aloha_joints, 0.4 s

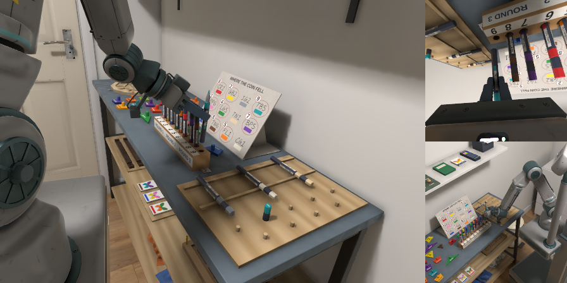R joints -63 24 1 130 -93 50 147, 410 332 156, 82 -4 -57, 5 100 0, 12. Torso joints 518. Base. Camera 202 -280 391, 33 84 -43, 94 -33 7
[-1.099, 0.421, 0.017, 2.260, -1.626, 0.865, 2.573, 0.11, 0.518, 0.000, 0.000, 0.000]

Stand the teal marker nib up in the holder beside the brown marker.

[-1.148, 0.514, 0.018, 2.247, -1.675, 0.976, 2.704, 0.00, 0.518, 0.000, 0.000, 0.000]
